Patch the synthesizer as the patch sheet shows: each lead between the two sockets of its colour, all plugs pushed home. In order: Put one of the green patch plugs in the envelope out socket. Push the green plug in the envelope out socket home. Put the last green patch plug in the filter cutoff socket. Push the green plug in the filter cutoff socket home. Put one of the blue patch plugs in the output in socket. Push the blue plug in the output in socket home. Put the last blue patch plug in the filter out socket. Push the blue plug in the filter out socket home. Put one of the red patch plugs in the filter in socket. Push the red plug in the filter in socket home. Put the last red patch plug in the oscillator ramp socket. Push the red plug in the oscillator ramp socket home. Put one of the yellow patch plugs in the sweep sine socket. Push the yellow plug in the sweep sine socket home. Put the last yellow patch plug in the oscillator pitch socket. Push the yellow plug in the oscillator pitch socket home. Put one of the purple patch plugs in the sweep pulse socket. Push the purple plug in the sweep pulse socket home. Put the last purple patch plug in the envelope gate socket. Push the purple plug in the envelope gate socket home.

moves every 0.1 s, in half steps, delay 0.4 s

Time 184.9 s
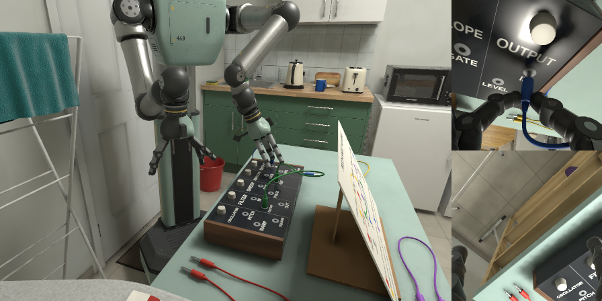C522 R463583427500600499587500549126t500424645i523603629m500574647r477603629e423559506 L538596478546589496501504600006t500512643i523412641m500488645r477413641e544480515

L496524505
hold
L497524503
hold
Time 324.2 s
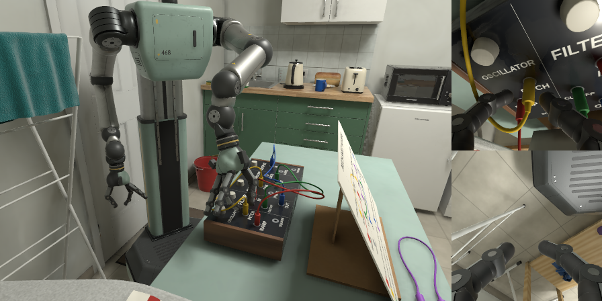C522 R385665503503599486585505553024t500478645i523602629m500520647r477602629e353544573 L509599402526589463578503563028t500523645i523399631m500477647r477398630e520508495

L489502513
Li500498498m500501500
Lm500501500
hold
Lm500501500
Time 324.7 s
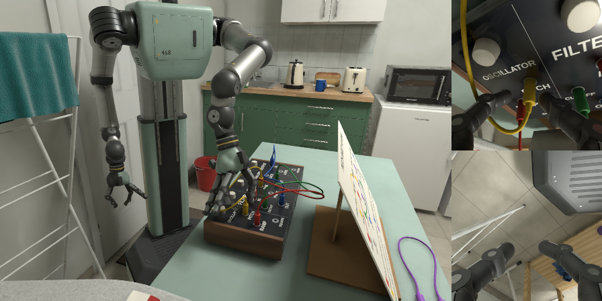C522 R385665503503599486585505553024t500478645i523602629m500520647r477602629e353544573 L508599402526589463578503563027t500522645i523399630m500477647r477398629e519508495

L494494513
L490480518500500500500m500501500
L483462526e486484493
L476448534
L477434536
L477424535
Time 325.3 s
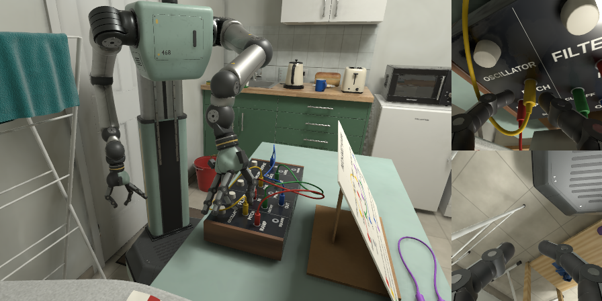C522 R385665503503599486585505553024t500478645i523602629m500520647r477602629e353544573 L508598402526589463578503563025t500522645i523398629m500479646r477398629e520508495

L482414528
Re505520485 L486412521e484438490
L490408518e479412493
L490406516e477410498
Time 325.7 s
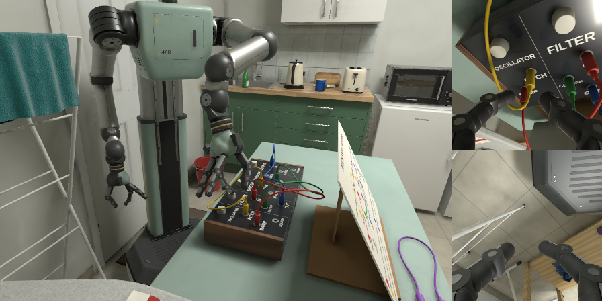C522 R385665503503599486585505553024t500478645i523602629m500520647r477602629e353544573 L504587407526589462578504562025t500522645i523398629m500480646r477398629e524502496

L493426514e475436498
L496464511e479478495
Le482506492
hold
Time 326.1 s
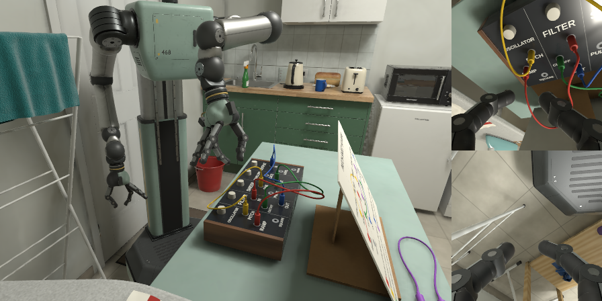C522 R385665503503599486585505553024t500478645i523602629m500520647r477602629e353544573 L501568411526589462578504562025t500522645i523398629m500480646r477398629e525486496

hold
B499501499
B496505495
B490510488
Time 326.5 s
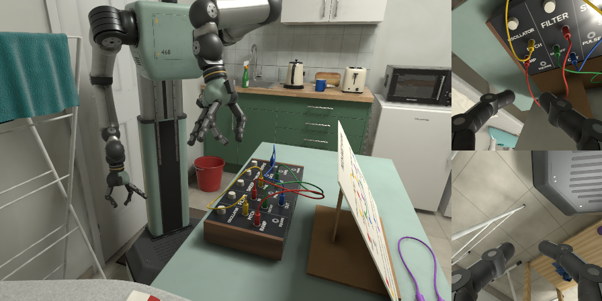C522 R385665503503599486585505553024t500478645i523602629m500520647r477602629e353544572 L500558412526589463578503562025t500522645i523398629m500480646r477398629e524475497

B485515482
B481520477
B476526472
B472530466
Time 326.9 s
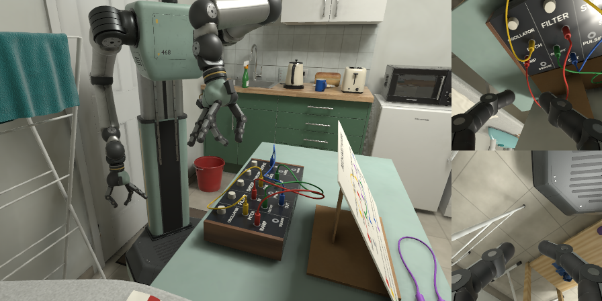C522 R385665504503599486585505552024t500478645i523602629m500520647r477602629e354544574 L499558412526589463578503562025t500522645i523398629m500480646r477398629e524475498

B468534461
B465538457
B462543453
B459547449
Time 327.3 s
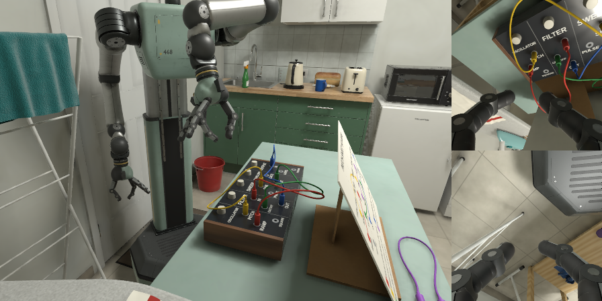C522 R384665519502599486588505547024t500478645i523602629m500520647r477602629e358543591 L492558419523589461582503557025t500522645i523398629m500480646r477398629e523475503

B455550447
B450555444
B452553443
L479512474 B454552441
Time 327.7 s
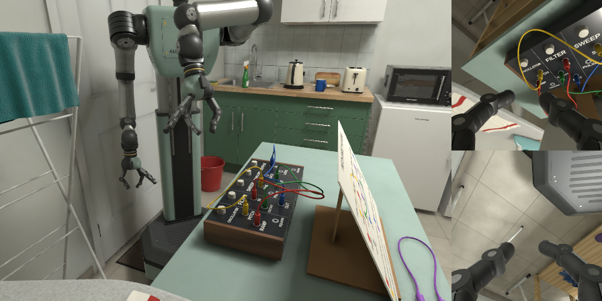C522 R386665547500599486594505535024t500478645i523602629m500520647r477602629e369544621 L479558434518589459589503545025t500522645i523398629m500480646r477398629e521475513

L483514471501498498500 B454553439
B456552441
B455552441
B455551443
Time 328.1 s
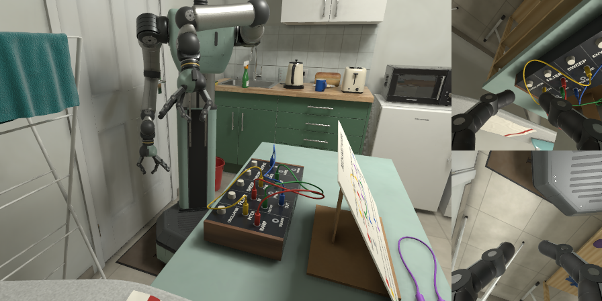C522 R396664585497599485598506519024t500478645i523602629m500520647r477602629e389546657 L470556460510589455595504530025t500522645i523398629m500480646r477398629e515477527

B455550445
B457549447
B460545450
B463541454
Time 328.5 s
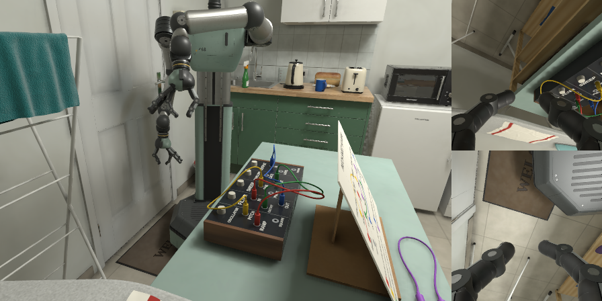C522 R409665618495599487600505500024t500478645i523602629m500520647r477602629e416547692 L458558481503589455599503513025t500522645i523398629m500480646r477398629e515478542

L495504496 B466537458
B470533463
B473529467
B478524473
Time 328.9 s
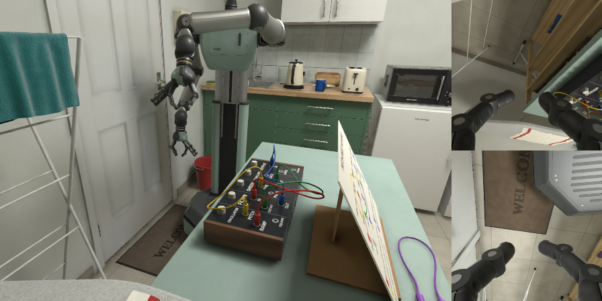C522 R428665649493599487599505484024t500478645i523602629m500520647r477602629e446547719 L455557505495589455600503496025t500522645i523398629m500480646r477398629e520478556

R500500494 L501506485502500501500 B482518478
B487512483
B493507489
B497503495
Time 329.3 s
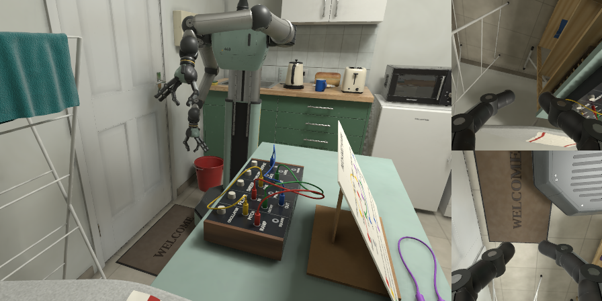C522 R444665669491599488596505473024t500478645i523602629m500520647r477602629e471547736 L453557523490589455599503485025t500522645i523398629m500480646r477398629e525478564

B498502495
B496506492
B493513487
B491521482
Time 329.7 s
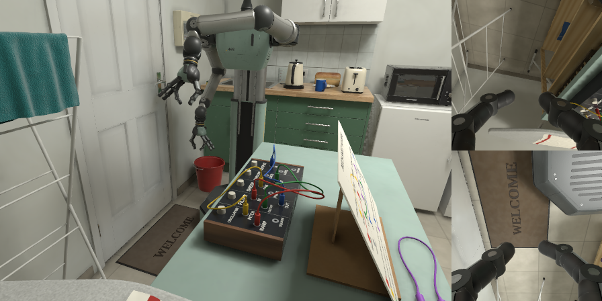C522 R452665675491599489595505468024t500478645i523602629m500520647r477602629e483547742 L455558528488589456598504480025t500522645i523398629m500480646r477398629e531479566

B489528477
B488536474
B486542470
B484547466
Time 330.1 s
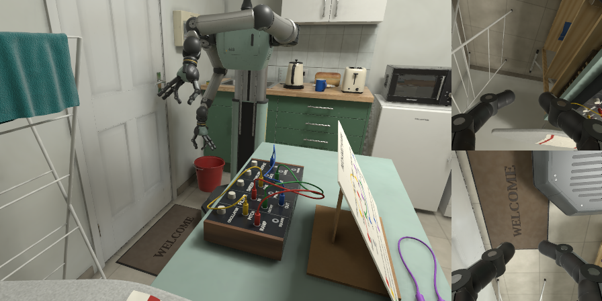C522 R455665678491599489594505466024t500478645i523602629m500520647r477602629e489546744 L454558531487589456597503478025t500522645i523398629m500480646r477398629e533478566

L506496502 B481552461
B480555457
B480557455
B479561452
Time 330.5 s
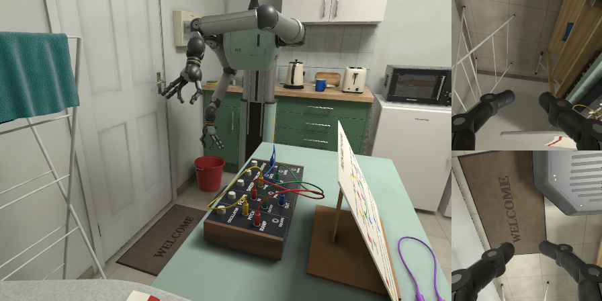C522 R470665683490599490591505459024t500478645i523602629m500520647r477602629e509546747 L457558537484589458595503470025t500522645i523398629m500480646r477398629e540477565

B478564449
B478566447
B478567447
B476569445
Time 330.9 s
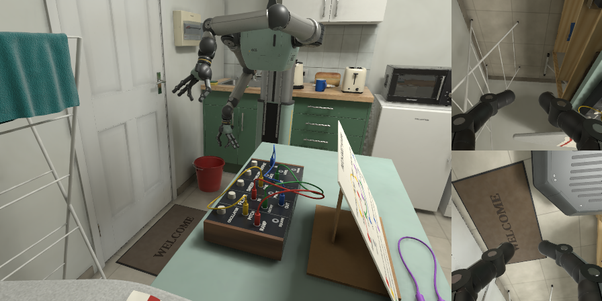C522 R497665690489599491585505447024t500478645i523602629m500520647r477602629e544546748 L465558547478589460591503458025t500522645i523398629m500480646r477398629e551477564

B476568446
B477568446
B477567446
B478565448
